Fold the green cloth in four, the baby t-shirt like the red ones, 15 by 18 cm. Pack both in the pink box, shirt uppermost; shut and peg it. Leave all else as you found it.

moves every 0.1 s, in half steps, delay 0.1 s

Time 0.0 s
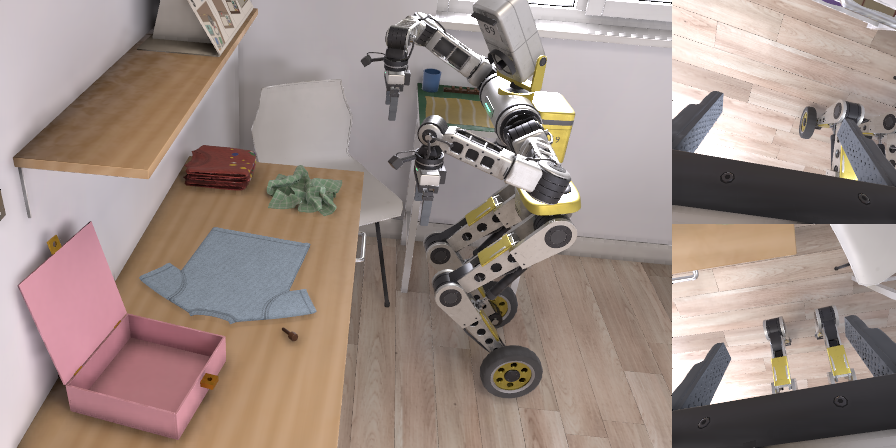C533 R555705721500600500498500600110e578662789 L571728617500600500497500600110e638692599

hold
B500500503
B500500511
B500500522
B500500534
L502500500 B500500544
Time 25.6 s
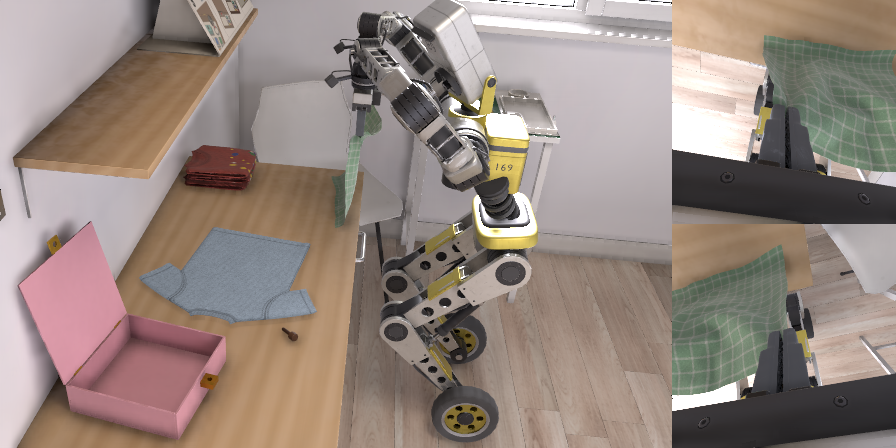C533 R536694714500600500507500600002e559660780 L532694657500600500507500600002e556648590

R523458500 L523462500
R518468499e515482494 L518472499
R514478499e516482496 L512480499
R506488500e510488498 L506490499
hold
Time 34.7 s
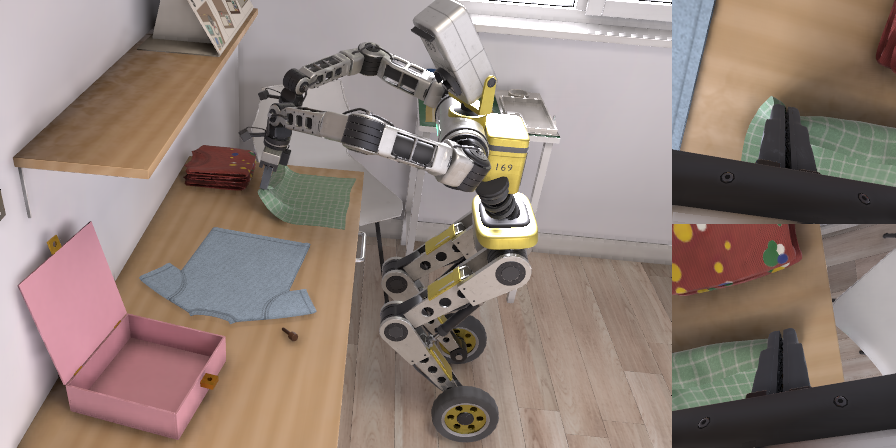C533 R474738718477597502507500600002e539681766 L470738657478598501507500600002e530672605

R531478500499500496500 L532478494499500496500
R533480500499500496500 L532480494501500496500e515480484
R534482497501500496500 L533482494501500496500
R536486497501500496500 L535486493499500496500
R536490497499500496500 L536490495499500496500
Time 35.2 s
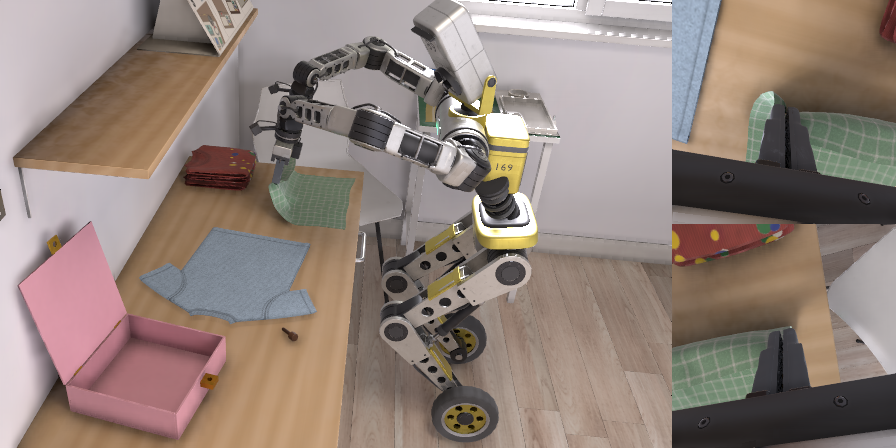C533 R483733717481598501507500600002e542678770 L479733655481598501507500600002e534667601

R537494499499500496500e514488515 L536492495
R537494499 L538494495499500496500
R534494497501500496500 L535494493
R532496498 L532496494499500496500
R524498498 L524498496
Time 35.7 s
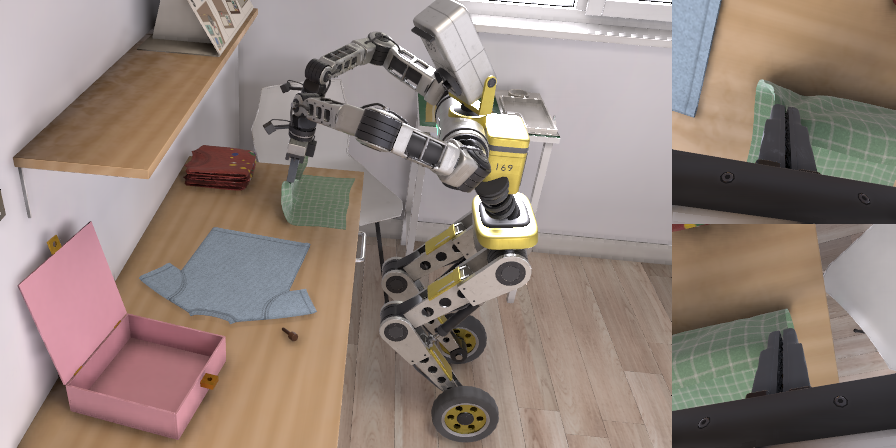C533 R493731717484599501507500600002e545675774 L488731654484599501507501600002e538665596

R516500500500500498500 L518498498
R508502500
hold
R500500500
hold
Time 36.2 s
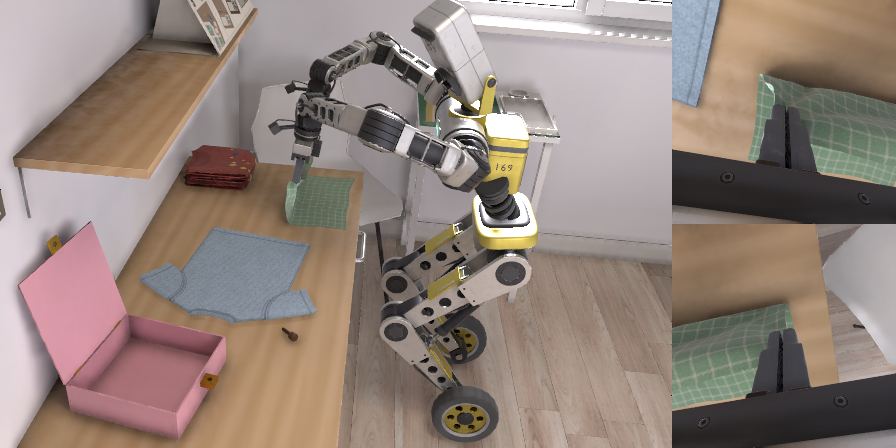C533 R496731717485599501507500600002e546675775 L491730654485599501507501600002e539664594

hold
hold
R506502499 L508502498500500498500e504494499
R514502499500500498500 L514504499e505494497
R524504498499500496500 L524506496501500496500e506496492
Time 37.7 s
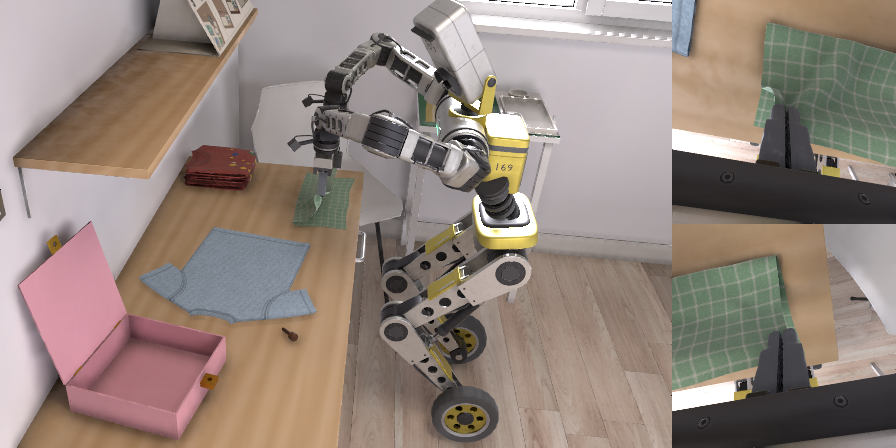C533 R514738715497600500507500600002e548677779 L509739652498600500507500600002e541665589

R527526499499500494500 L529526499500500494500e500502498
R524526498500500494500 L526528497500500494500
R524528498500500494500 L524526498499500494500
R522528498 L522528498499500496500
R520526499499500496500 L520524499501500496500
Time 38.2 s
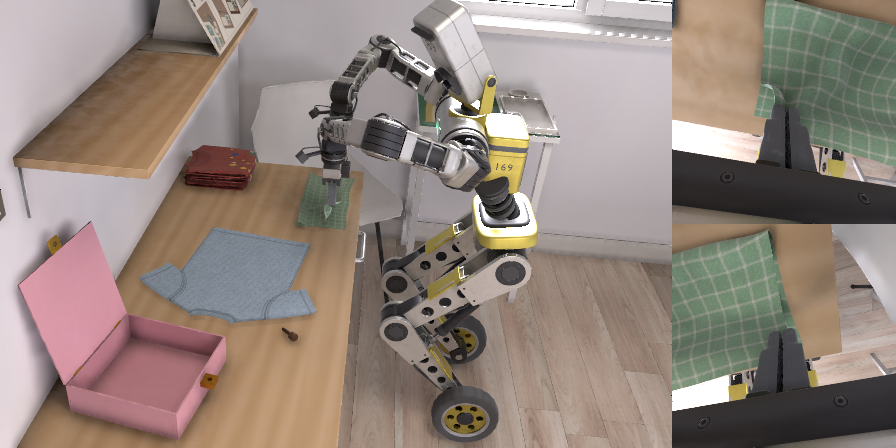C533 R521746715503600500507500600002e548679780 L517746651503600500507500600002e540667589

R515520500499500496500 L516520498
R508512500 L508514498500500498500
R504506501 L504506499
hold
R500500500
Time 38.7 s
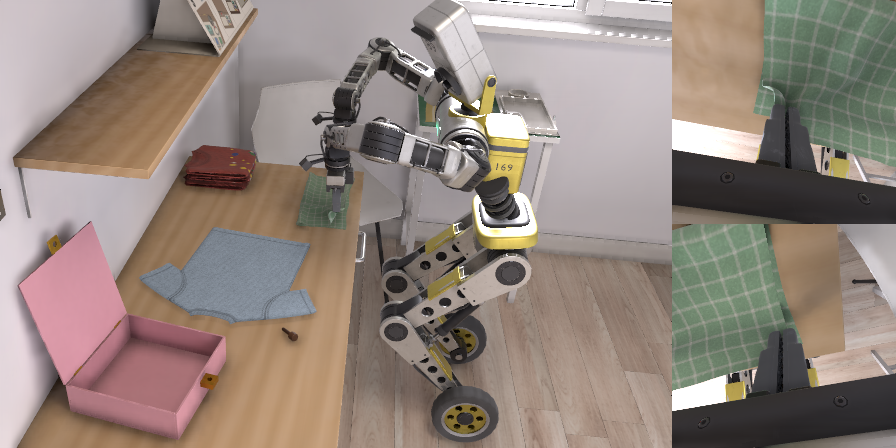C533 R524750715504600499507500600002e548681781 L520750651505600500507500600002e540669588

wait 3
R502504501 L500504500
R506508500 L502508500
R513514501 L504514499500500502500
R515518500500500502500 L505518497499500504500
R515522500501500504500 L505520497499500504500
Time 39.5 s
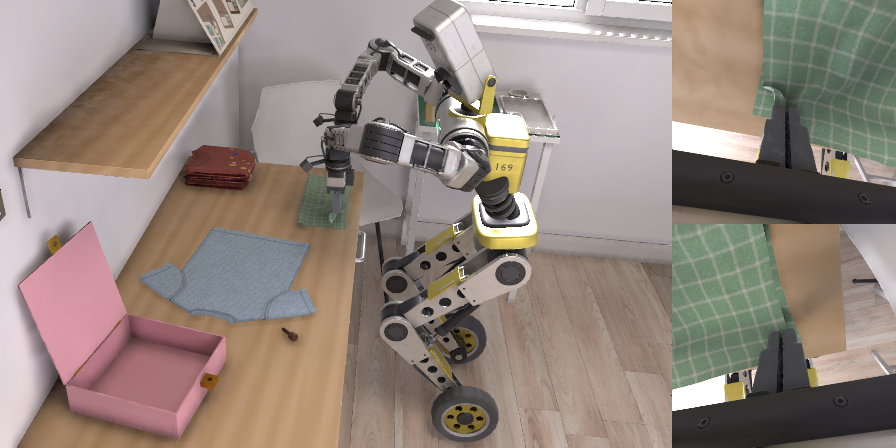C533 R525751715504600500507500600002e548682781 L520751651504600500507500600002e539669588

R515522500 L506522499
R513522501501500504500 L504522499501500504500
R510522499 L502522500
R506516500500500502500 L500516498499500502500
R504510501 L500512498
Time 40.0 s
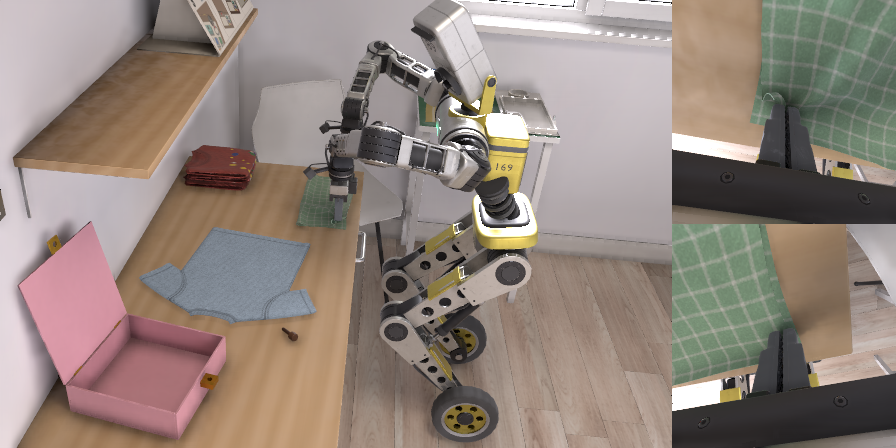C533 R529757714501600500507500600002e547684782 L521757651501600500507499600002e538671588

R502506501
L500502500500500502500
hold
hold
R500500502500500502516 L500500498500500500516
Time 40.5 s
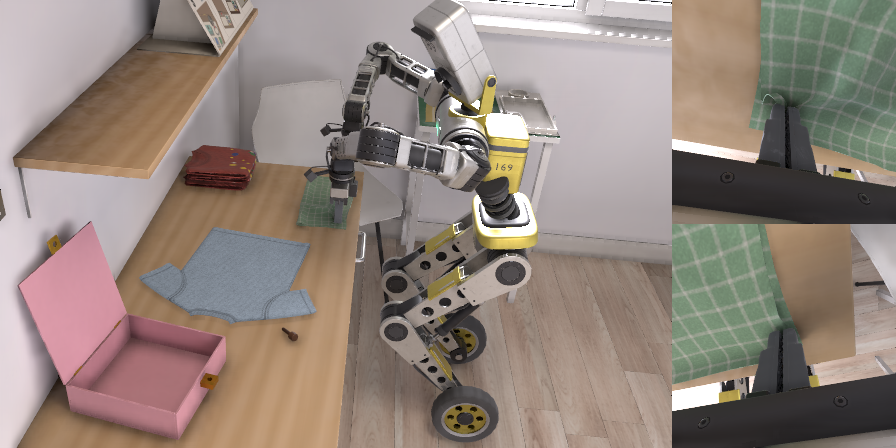C533 R529759714501600500507500600002e547685782 L521759651500600500507500600002e538672589

hold
hold
hold
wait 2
R500498506 L500498492
R500498515 L502498483
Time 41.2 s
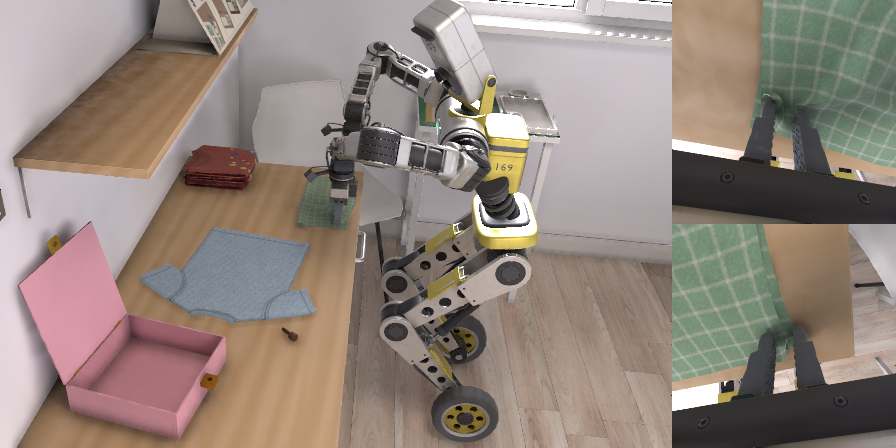C533 R529759715500600500507500600018e547685782 L521759651500600500507500600018e538672588

R500498523 L501498473500502498500e514520466
R501498529 L501498463e520530456
R502494531 L502494458500500500500e526520456
R502488531 L500488461
R497476528 L498476468
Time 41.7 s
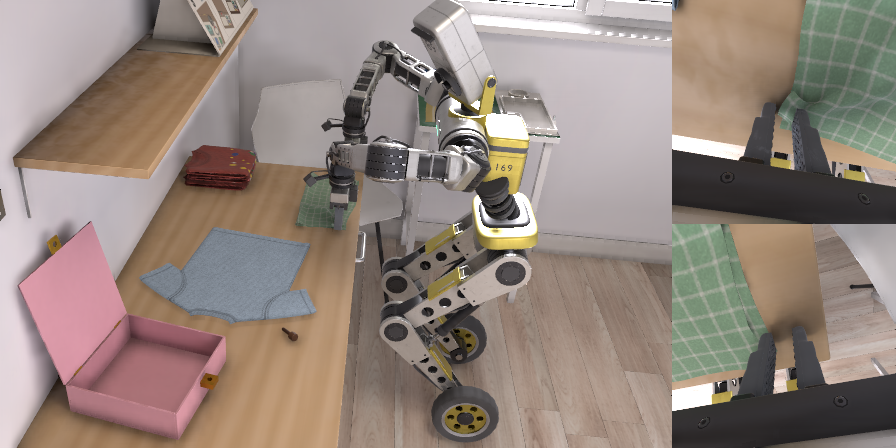C533 R529757722500600500507500600018e552685787 L521757642500600500508500600018e543676579

R495464520 L498464476
R493458512e514478505 L496458484
R491460504 L494460491
R490460502 L493460496
R488458501 L491458496
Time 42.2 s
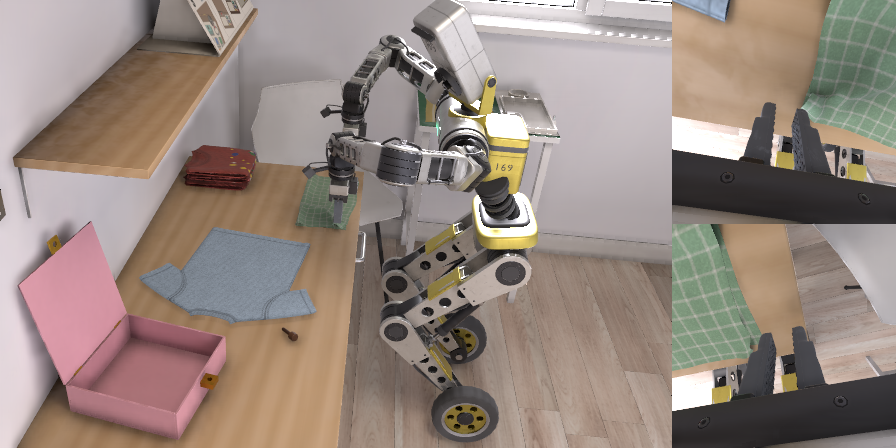C533 R528748725500600500507500600018e557682790 L520748637500600500508500600018e549674574

R486458501 L491458496
R485458500 L489458499
R485458500 L487458499
R485460500 L487460499
R488470501 L492470500
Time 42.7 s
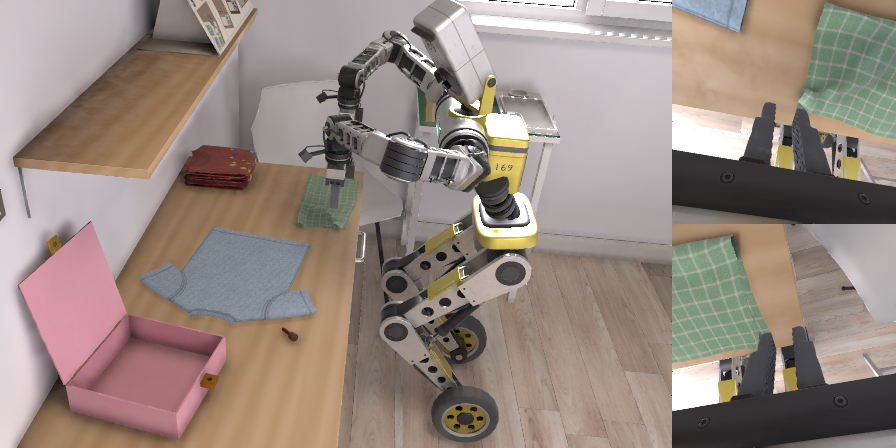C533 R524736726500600500507500600018e558678789 L517736636500600500508500600018e551671573

R492480500 L494480500e503486505
R496490499
hold
L500500500
hold
R500502498500500500540
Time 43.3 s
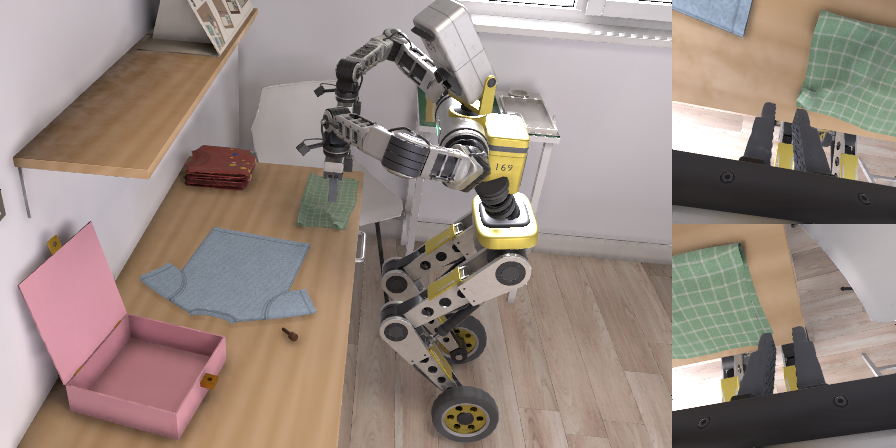C533 R522733726500600500507500600018e557676789 L516733636500600500508500600018e552669574

R496504491500500500540
R491506482500500500540e485492483
R486510469500500500540e477492473
R481514459500500500528e468496465
R480520453e463502460
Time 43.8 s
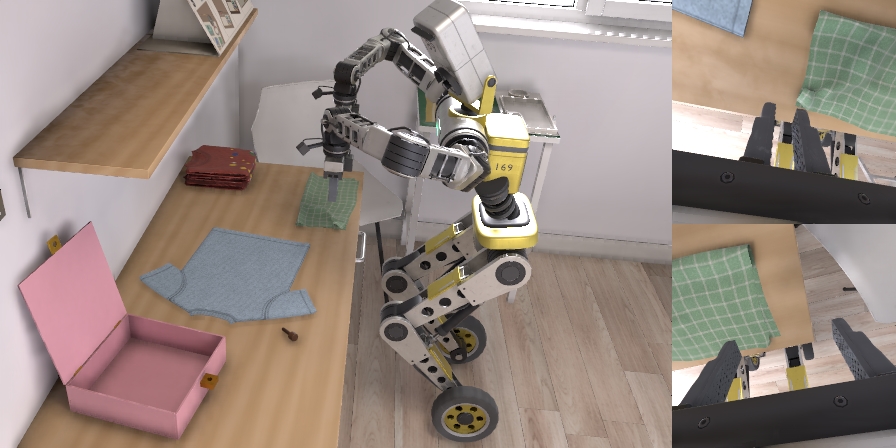C533 R521734722500600500507500600098e554675785 L516732636500600500508500600018e552669574

R479524452e465502461
R480526453
R480528455
R481530457
R481532459
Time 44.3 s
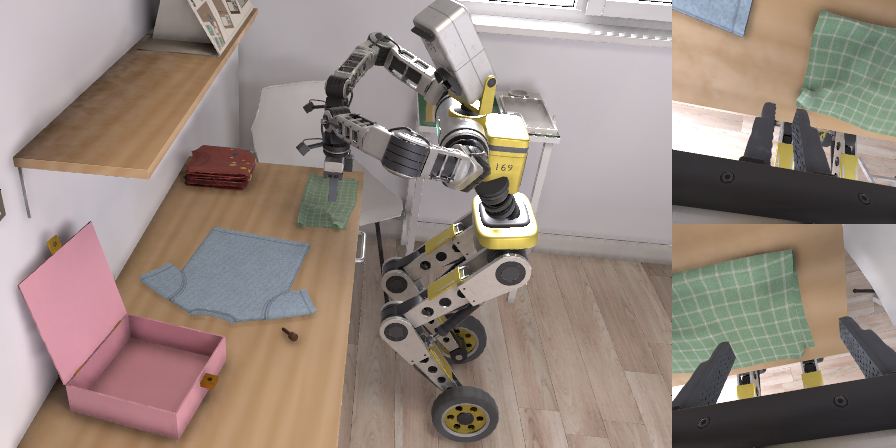C533 R515740709500600500507500600100e545676774 L516732636500600500508500600018e552669574

R483532459
R483534459
R482538461
R485542465
R490544476
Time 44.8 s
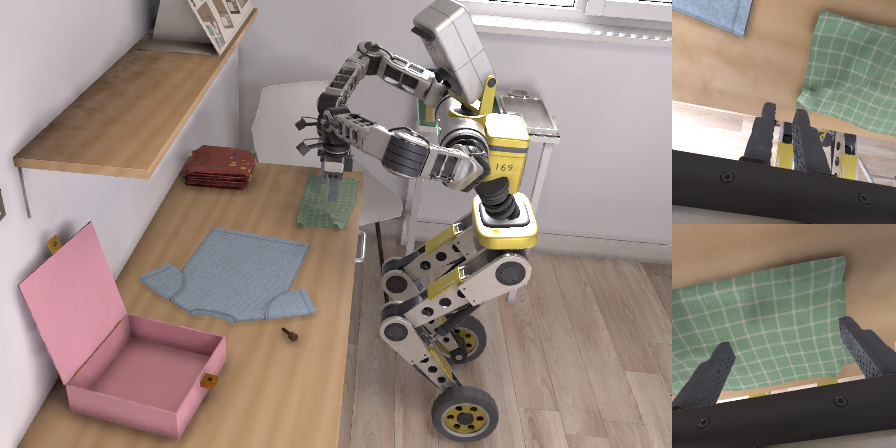C533 R510750698501600500507500600100e538681763 L516732636500600500508500600018e552669574

R497542488
R500534498
R500524500
R500512500
hold
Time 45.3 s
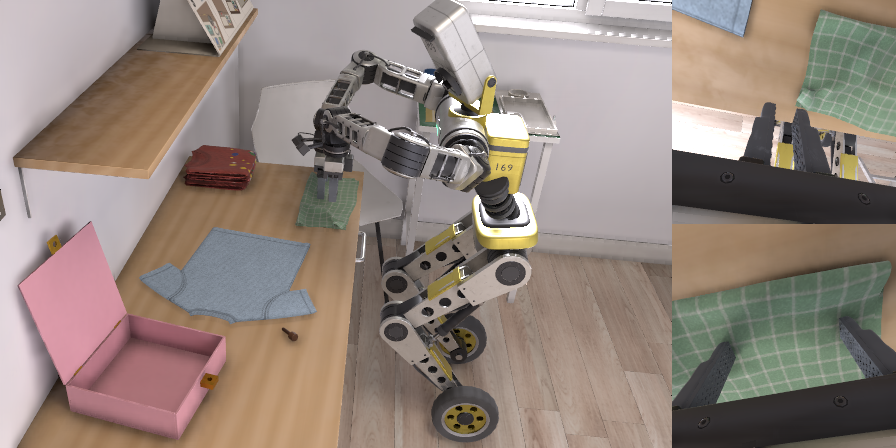C533 R509759695500600500507500600100e535686760 L516732636500600500508500600018e552669574

hold
R498500500
R494500501
R493500504
R491500504e502492501
R489500505
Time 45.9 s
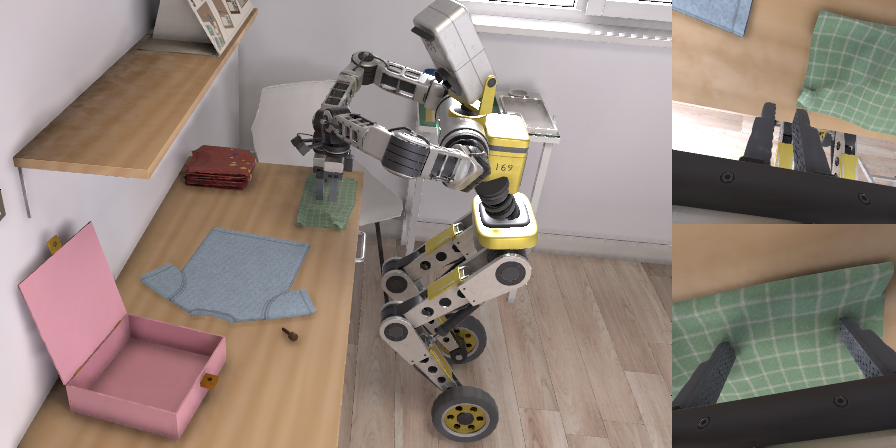C533 R508760695500600500507500600100e535686760 L516732636500600500508500600018e552669574

R488500503
R490500502
R490500502
R492500502
R494500501
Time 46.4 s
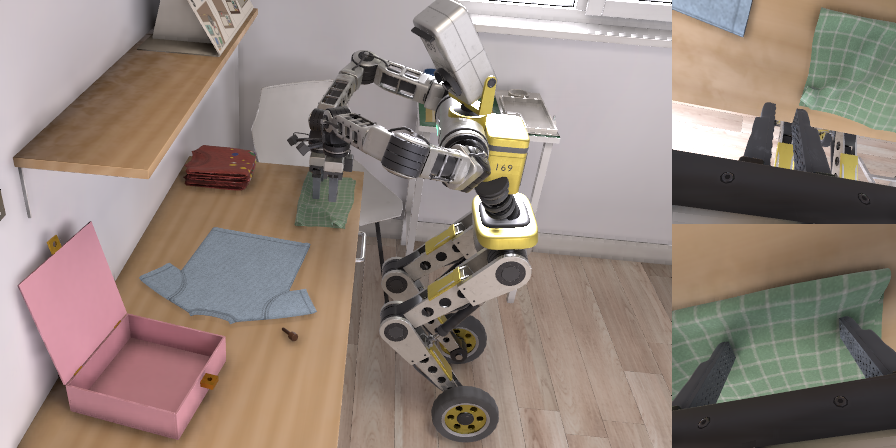C533 R505760696500600500507500600100e535686759 L516732636500600500508500600018e552669574

hold
hold
hold
R500486500500498502490 L499500504500500500520
R502472501499498502490 L494500510
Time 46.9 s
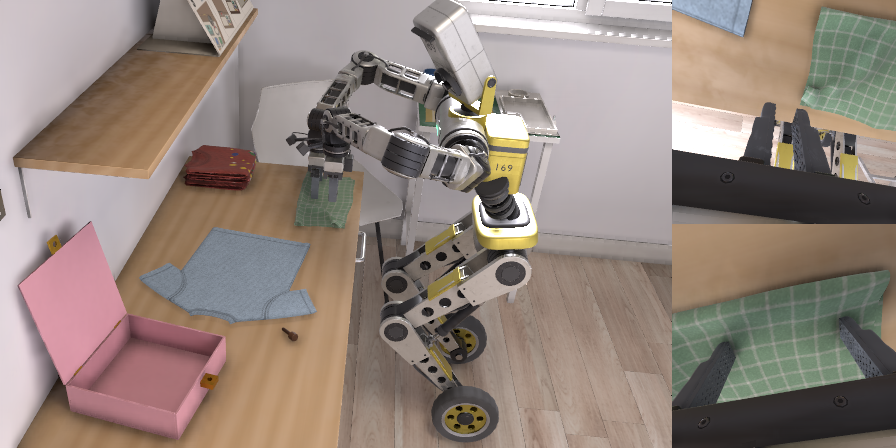C533 R505760696500600500507500600100e535686759 L516732636500600500508500600018e552669574

R505462503499500502460 L490498519
R508460506500500502460 L484498527
R513466509501500510480 L475502533500500498500
R517478516501500518500 L469504539499500496500
R523486525502500522500 L459506543499500494500
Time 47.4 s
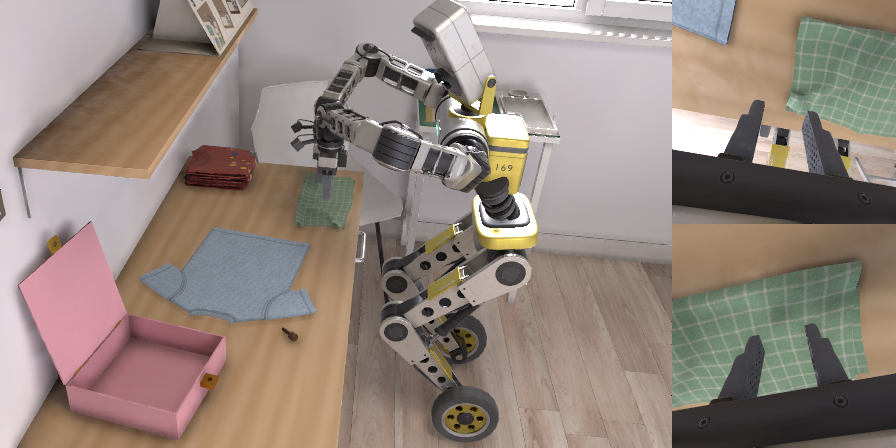C533 R507750698494600500506501600041e537681762 L512733643501600500507500600038e547667579

R530488529502500522500 L454508547499500494500
R535490532501500520500 L451508552501500496500
R538492536501500520500 L452508554501500496500e463502565
R536492534501500520500 L456512554501498496500
R533494531502500522500 L462512555499500496500
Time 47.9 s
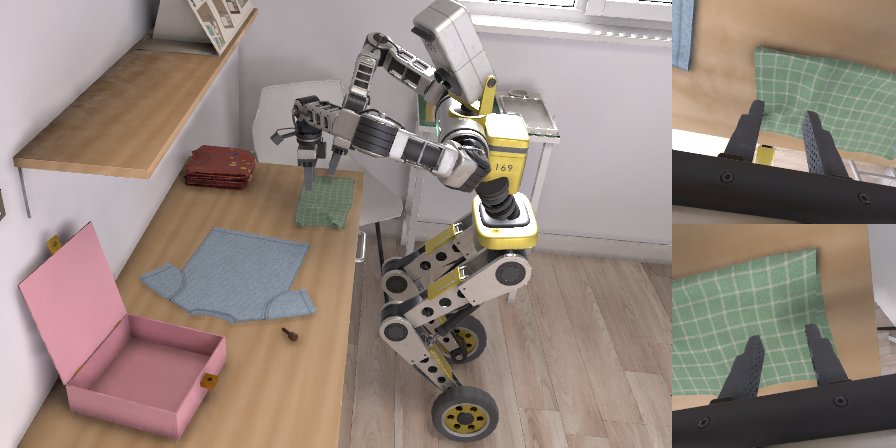C533 R516747707473596501506501600041e544675773 L499735656507600499507500600038e536668595

R525498525503502520500 L475512556499500496500
R519498518502502516500 L486510557499500496500
R516500515501500512500 L494510559
R516502513500500508500e510492508 L499510560
R513502511501500506500e507494504 L501508562
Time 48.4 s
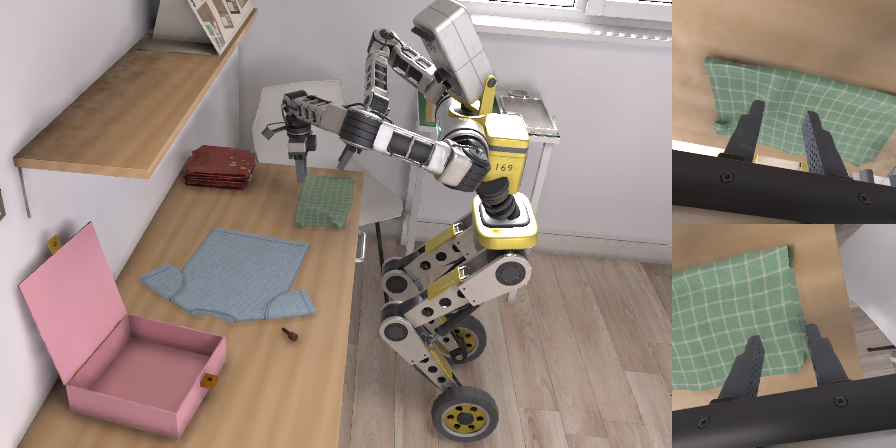C533 R522747712459591502507501600041e549674779 L495738672510599498507501600038e529672612

R510502508501500506500e503500505 L504508563
R510506508501500506500e501502506 L504510565
R510506508500500506500 L503512567
R508506506500500506500 L504512565e499510560
R505506505501500506500 L504512563e501512560
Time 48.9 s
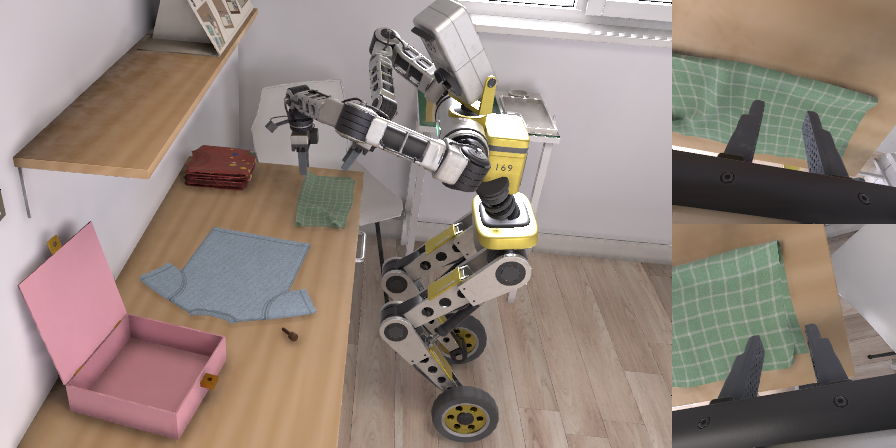C533 R525748714453588502506501600041e551673780 L496740689510599498507501600038e527675627

R503506503501500506500 L504514563e504516557
R500506502 L505518561e504520557
R500506502500500502500 L505522559e508522556
R500508500 L506526556
R500508500 L505528552
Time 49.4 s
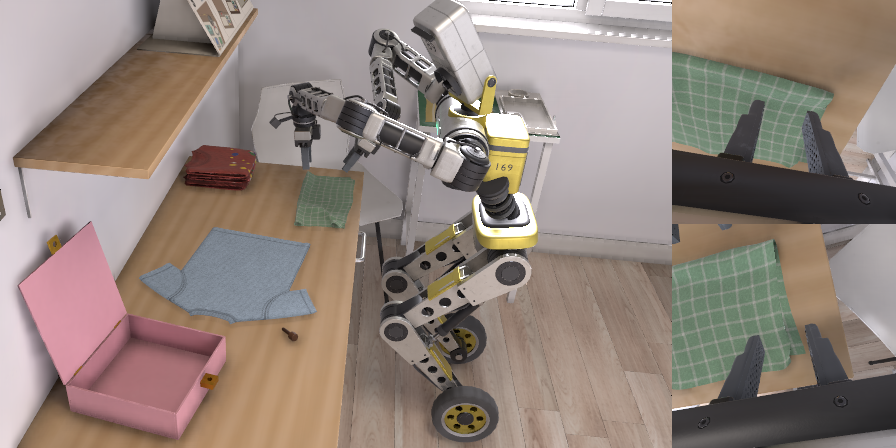C533 R525749715450587503506500600041e550674780 L497745706510599498507501600038e528679644

R500506500 L505528546
L505524536
R500504500 L502516524
L501508510
hold
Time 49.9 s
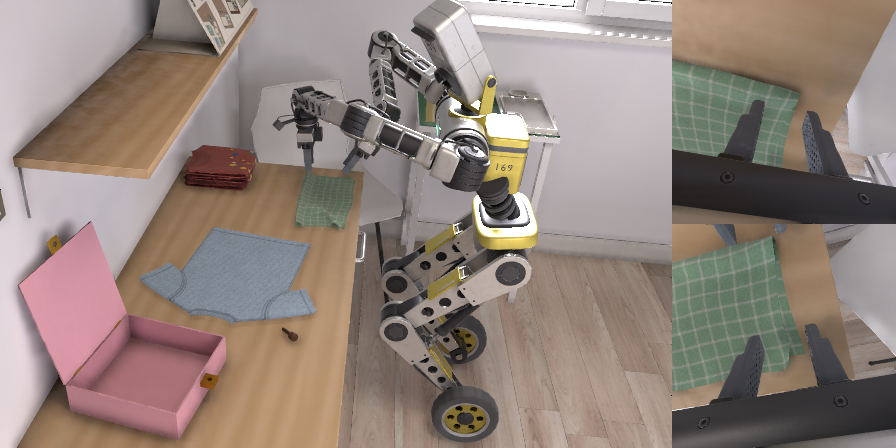C533 R525751715450587503506500600041e549675780 L498751715510599498507501600038e530687655

hold
hold
R500504500 L500504500
R500510500 L500510500
R502516501 L500520500502500500500
R502520501 L500524500
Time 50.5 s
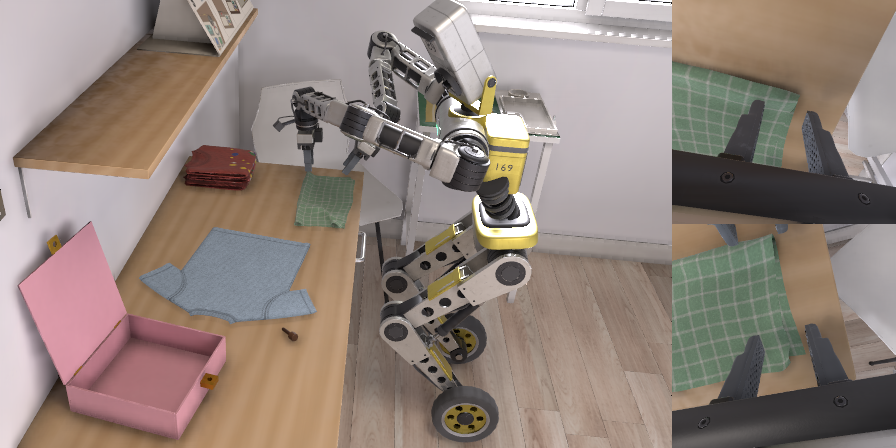C533 R525752715450587503506500600041e549676780 L498752715510599499507501600038e530687655

R502524500 L500526498
R500522500500502500500 L500524498
R500518502 L500520498
R500510502 L500514500
R500506500
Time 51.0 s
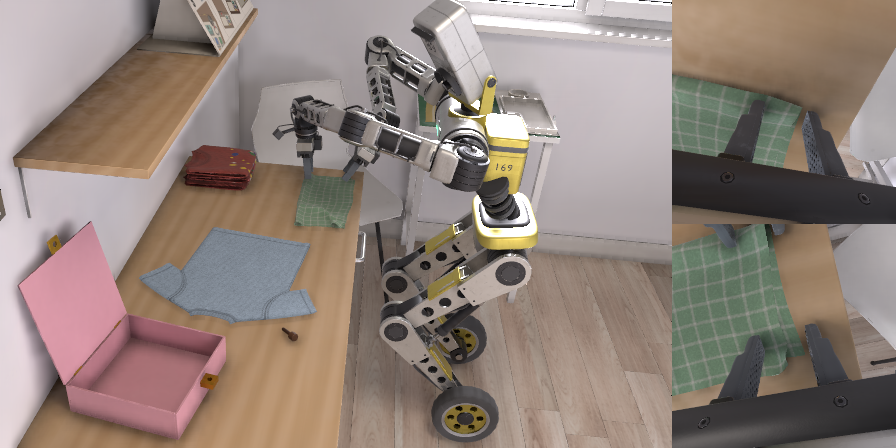C533 R525757715450587504507500600041e547680779 L498758715510599499507500600038e529691655

hold
hold
hold
L500502500
R498502500
R498504500 L500504500
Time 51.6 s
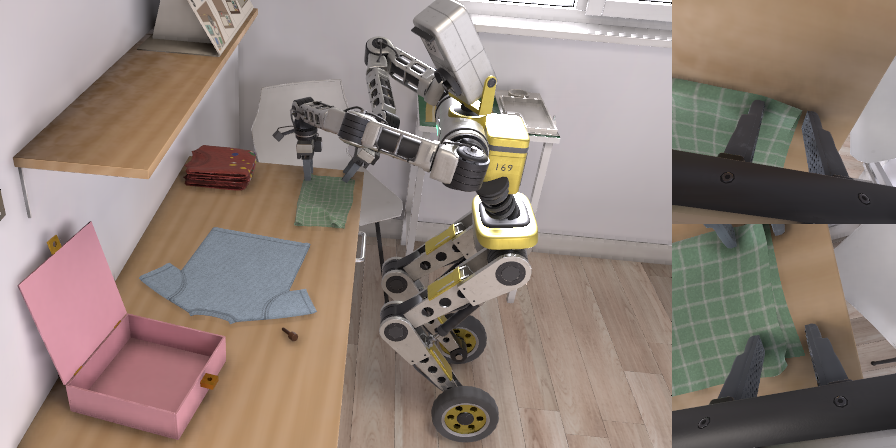C533 R525758715450587504507500600041e546680779 L498759715510599499507500600038e529691655

R498504500 L500504500
R498504500
R496506501 L500504500
hold
hold
hold
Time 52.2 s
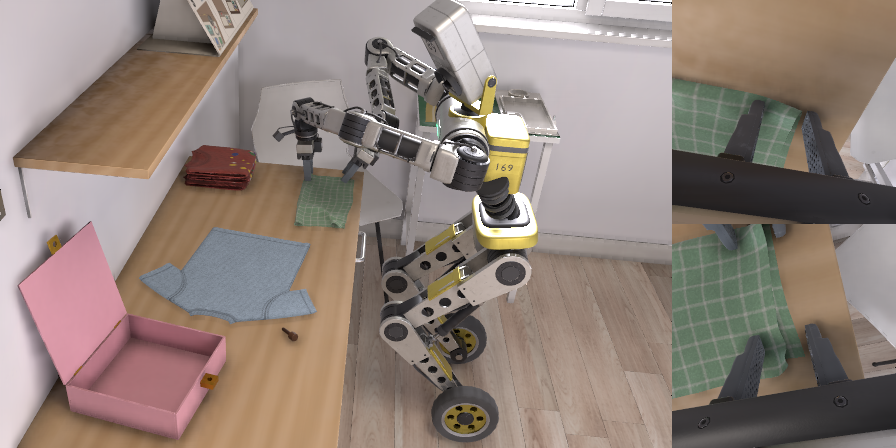C533 R525759715450586503507501600040e546681779 L498759715510600499507500600038e529691655

R500506502500500500497 L500504500502500500497
hold
L500504500500500500497
R499506502501500498497
L500506502500500500497
R500504502502500500497
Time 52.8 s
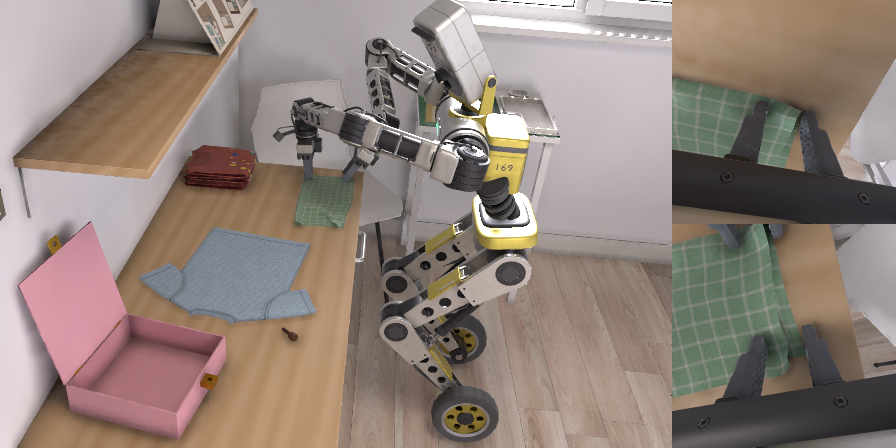C533 R525759715450586502507501600035e547681779 L498759715510600499507500600032e529691655

L500506502502500500497
R499506502502500500497
L502506500500500500497
R500506502501502498497
L500506500501502498497
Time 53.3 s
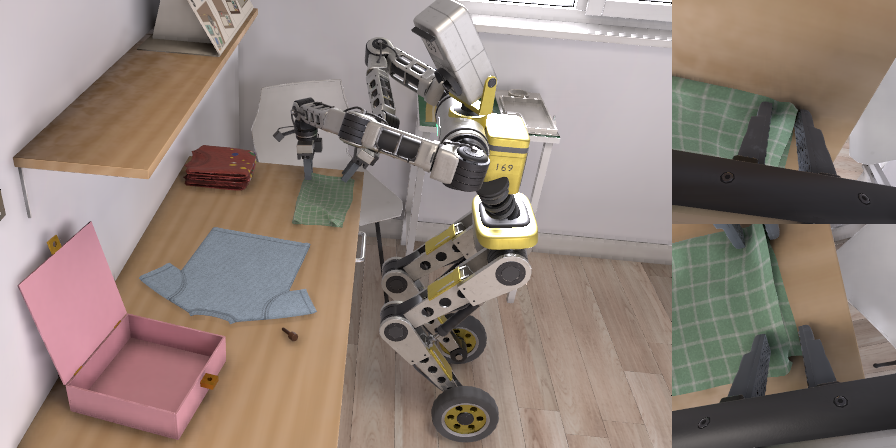C533 R525759715449586503507501600029e546681779 L498759715509600500507500600024e529691654

R500506502501500498497
L500506502500500500497
R500506502502500500497
L500508502500500500497
R501506504501500498497
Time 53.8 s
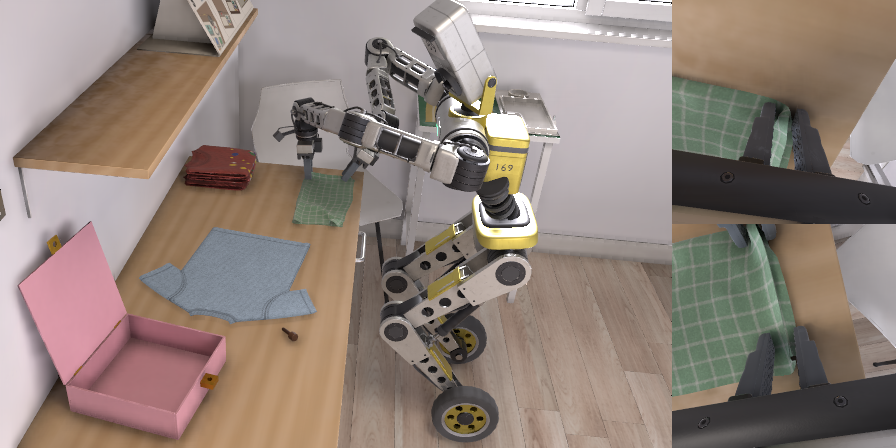C533 R525759715450586503507501600020e546681779 L498759715509600499507500600018e529691655

L502506501501500498497
R500506502500500498497
L502506500500502500497
R500506502502502500497 L502508501500502500500
L500508502500500498497
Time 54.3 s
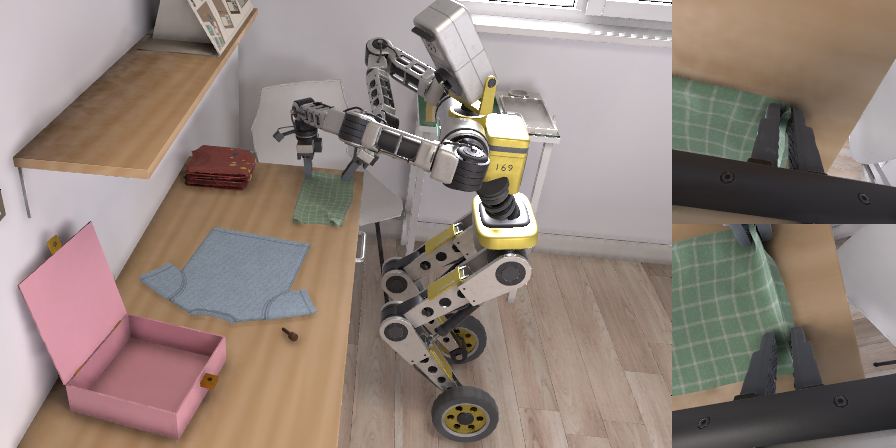C533 R525759715450586502507501600015e547681779 L498759715509600500507500600010e529691654

R499506502501500498497
L502508500502500500497
R499506502500500500497
hold
R500506502
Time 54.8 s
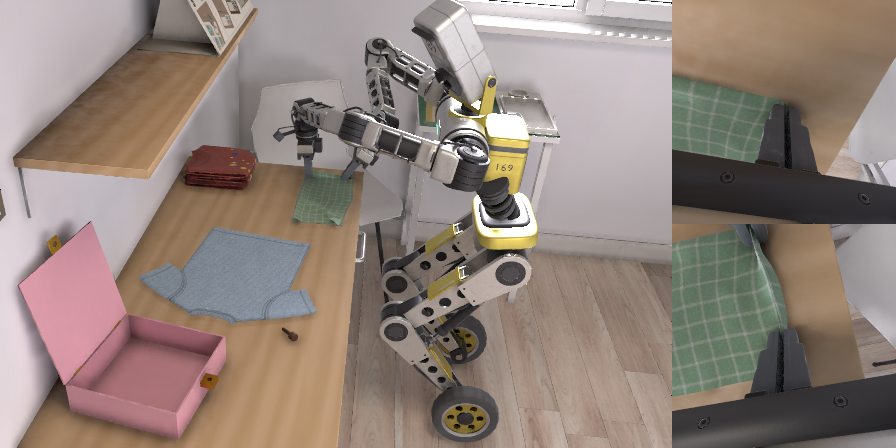C533 R525759715450586503507501600003e546681779 L498759715509600500507499600002e529691654

L500506500
L500506500500502498508
L500508500
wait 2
R499508502 L500506500
hold
R500506502
hold
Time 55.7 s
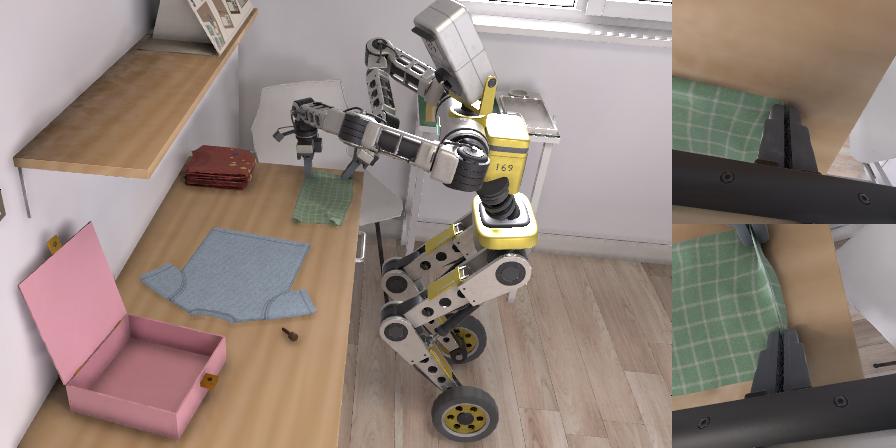C533 R525759715449586503507501600003e546681779 L498759715510600500507499600003e529691654

hold
R502500501501500498500 L502500500
R502490501503500495500 L501490498
R501476498503500497500 L501476496502500500500
R502464493504500499500 L500464494
R501460487504500499500 L499460488504500499500
R498460484504500499500 L498458484506500499500
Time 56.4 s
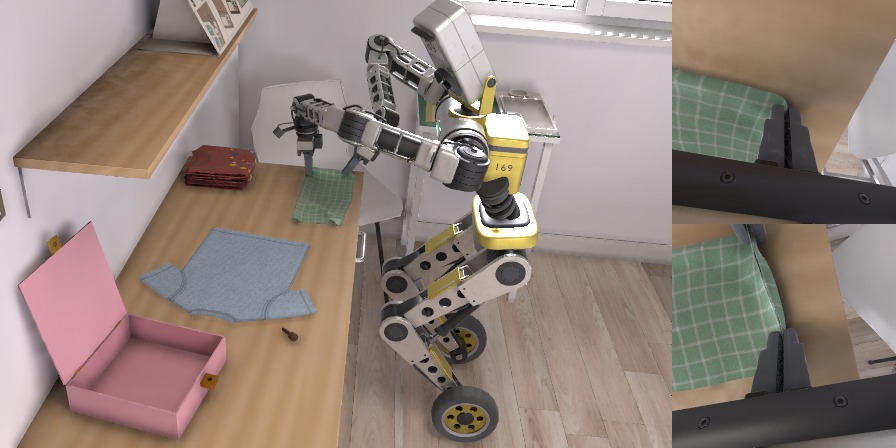C533 R525754715451587505507499600003e547678778 L498755714510600501507498600003e528689652

R497462480504500499500 L499460480506498499500
R498464476504500499500 L498464476506500500500
R499466471 L497466474506500500500e496472458
R496468468504500499500 L498468469506500499500e498470459
R497472466 L497472466506500499500e497478455
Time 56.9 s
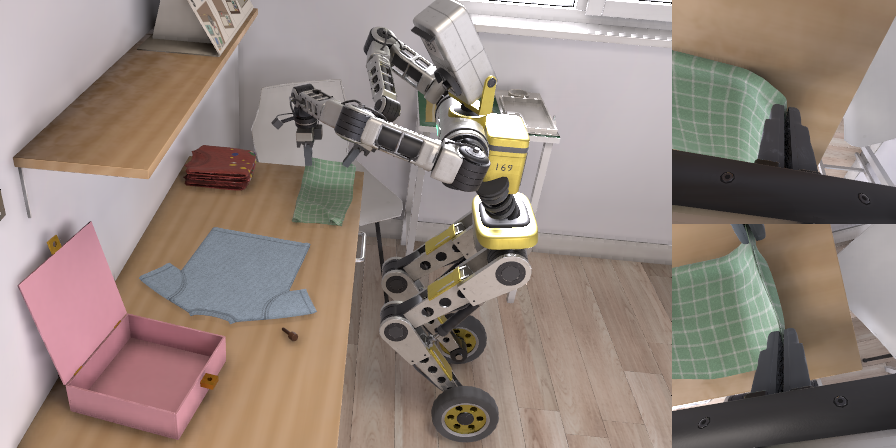C533 R525744709452587508507495600003e546671772 L498745709510599507507493599003e527682642

R497476464502500501500 L496476462506500499500
R496480462502500501500 L496480462504500499500
R496484460504500499500 L498482461504500499500
R496488460 L498486459504500499500
R497488457502500500500 L497490457506500499500
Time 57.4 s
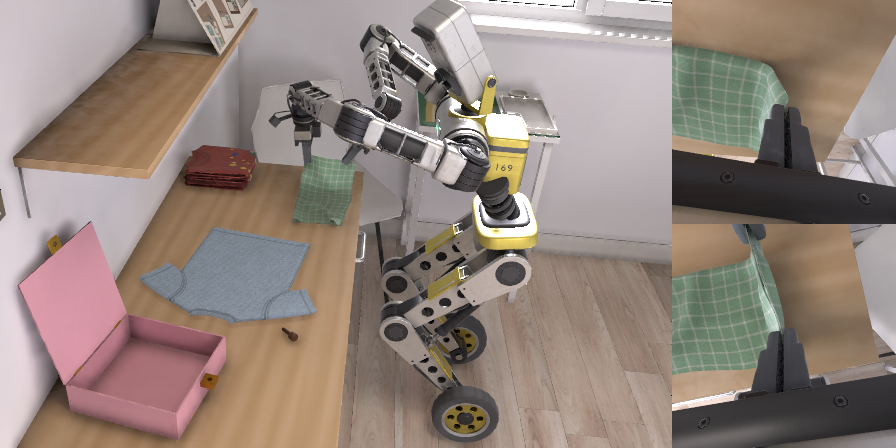C533 R524737699452587510507492599003e543666761 L497738699511599511507488599003e526677630

R497492457502500501500e491486449 L497492455506500500500
R497494455502500501500 L495492456504500501500
R495496456502500500500 L497496455504500499500
R496500458502500500500 L497500457504500499500
R497504457504500499500 L497504457506500499500e507500455
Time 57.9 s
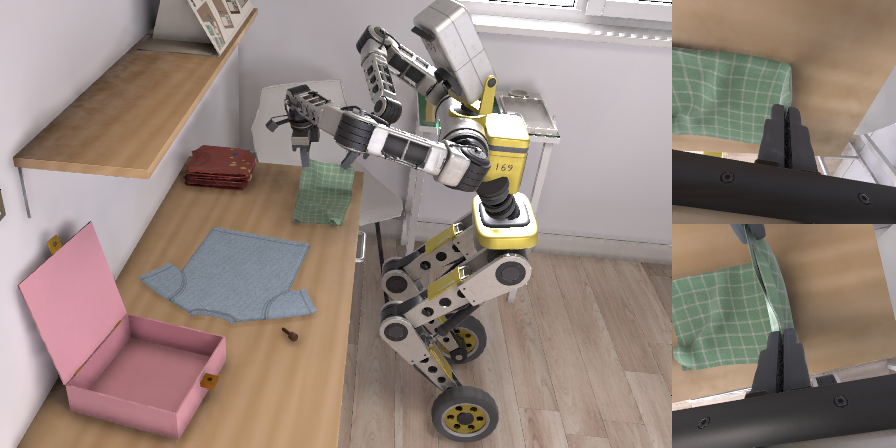C533 R523735687452587512507490599003e540664748 L496736687511598516507483598003e527676616

R497508457 L497506457e510500456
R497512457502500500500 L497510455504500499500e510506456
R497514457502500501500 L496514458506500499500e510510456
R498514459502500501500 L496516460506500499500
R496518462502498500500 L498518461504500501500
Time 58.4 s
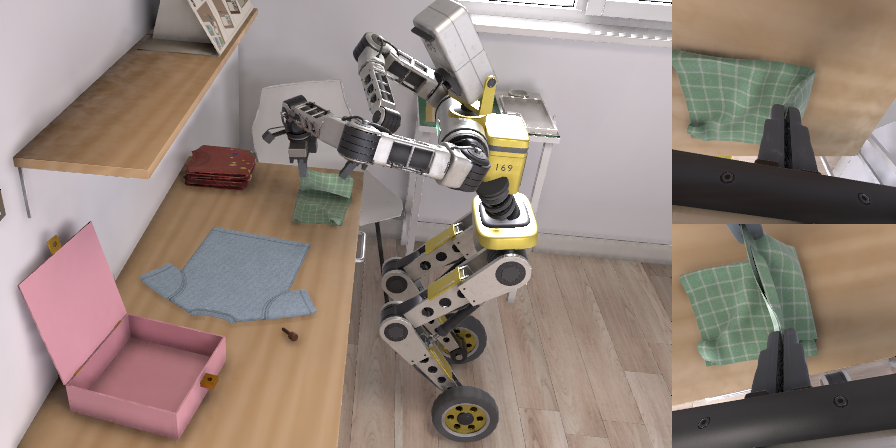C533 R522738676452587515507487599003e538666734 L495738675512597521507478597003e529678604

R497522464502498500500 L497522464504500501500
R497526464504500499500 L497526464506500499500
R498530468 L497530466506500499500
R499532471502500501500 L498532469504500501500
R498532476502500501500 L498532476504500499500
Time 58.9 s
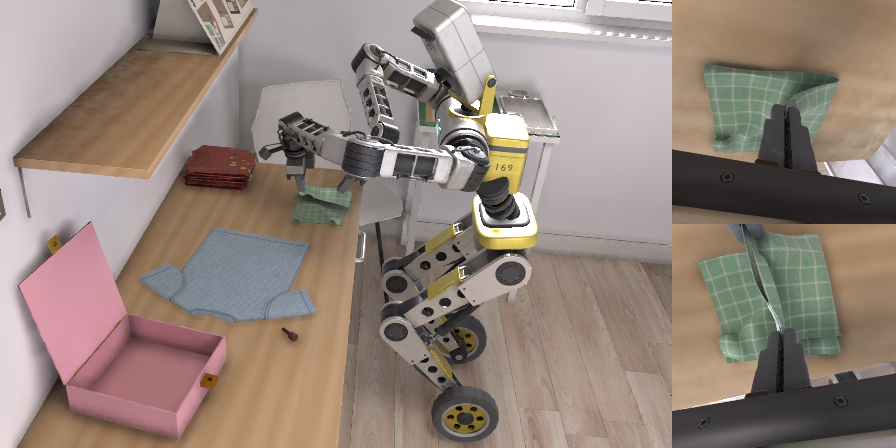C533 R521744666453586518507484598003e537670723 L495744665512596526507473596003e531682594

R498530478 L499530480504500499500
R499524486502500500500 L498524484504500499500
R500516492 L499516490
R499508496 L499508496
hold
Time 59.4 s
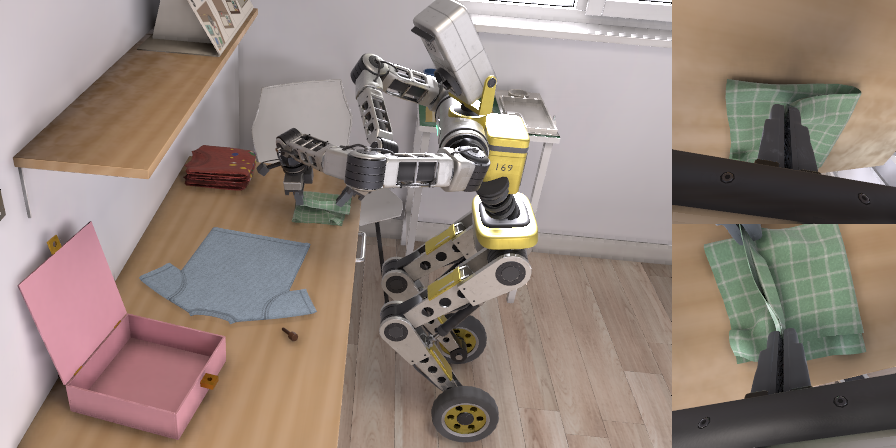C533 R521751661452586520508482598003e537675716 L494751660512595529507470595003e532687589

R500500500
hold
L500500500502500501500
R499502496 L500502498
R498504492502498500500 L496506493504500499500
R497508488 L495512489504500499500
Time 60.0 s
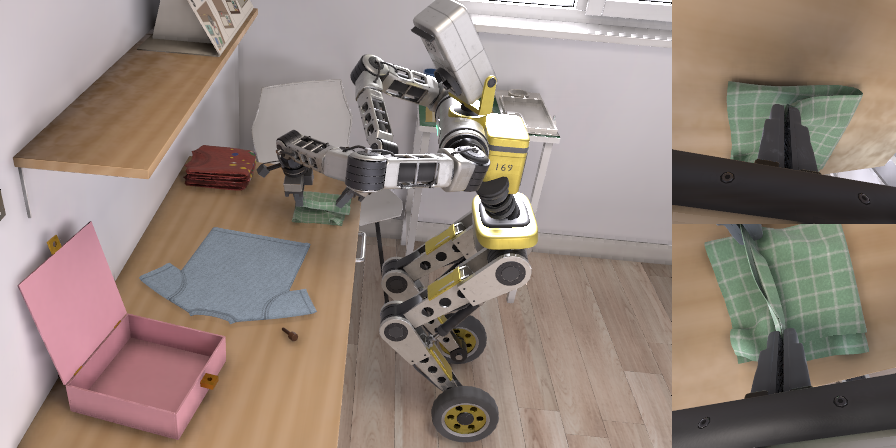C533 R521751661452586519507482598003e537675715 L494752660512595530507469595003e533687589

R497512486502500501500 L495516487506500500500
R497516486502500501500 L495518489
R495516489 L496520491
R499514494 L497516495502500500500e501502498
R499512496 L499510496
